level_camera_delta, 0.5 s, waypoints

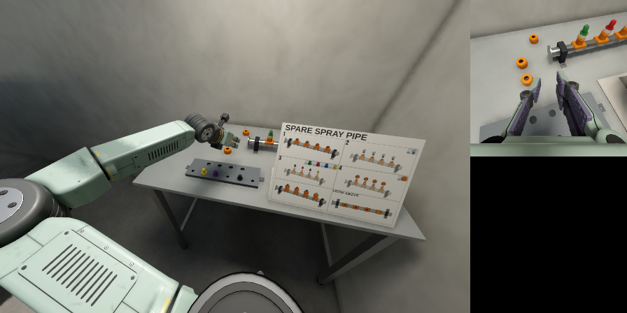R -12 396 564, 38 66 65, 87 -1 -50, 28. Base. Camera 533, 0 65 76, 100 0 0

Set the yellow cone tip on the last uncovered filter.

R370550420499456501500 B500500500
